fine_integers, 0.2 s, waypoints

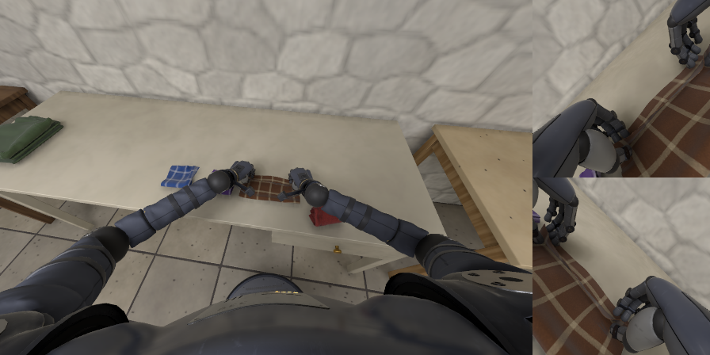R 522 -156 818, 25 2 -97, 96 8 25, 10, tips 15 35 124, 21 60 125, 4 59 125, -13 59 121, -28 59 109. L 569 28 818, 22 -13 -97, -83 50 -25, 9, tips 15 -36 124, 21 -60 125, 4 -59 125, -13 -58 122, -28 -59 109. Base. Head -5 55. Camera 122 -6 1453, 57 -5 -82, -9 -100 0
52158,-15559,81822,20020,21764,2770,974,1529,3485,12366,2120,5967,12479,392,5950,12482,-1272,5892,12123,-2793,5924,10944,56863,2755,81790,-14689,26087,-3344,876,1494,-3596,12390,2120,-6035,12540,394,-5909,12508,-1254,-5833,12166,-2796,-5930,10933,0,0,0,-875,9593

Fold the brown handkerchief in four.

52329,-15524,81911,19839,21558,3184,2345,1479,2475,12467,2119,6429,12592,391,6469,12590,-1272,6469,12124,-2793,6623,10944,57058,2570,81887,-14615,25937,-3776,2247,1499,-2562,12392,2119,-6385,12544,392,-6413,12512,-1254,-6456,12168,-2796,-6572,10933,-1,2,3,-872,9593
